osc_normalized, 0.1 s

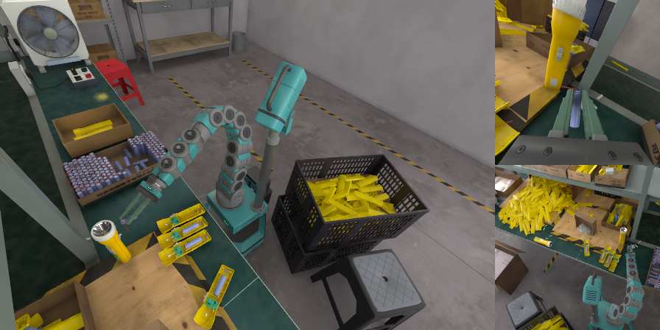R 572 86 87, 90 30 -30, 38 -89 24, 16. Camera 553 631 829, -49 -49 -72, -77 63 9

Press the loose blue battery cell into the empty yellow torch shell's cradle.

[-0.052, 0.006, 0.002, 0.057, 0.003, -0.097, 1.00]
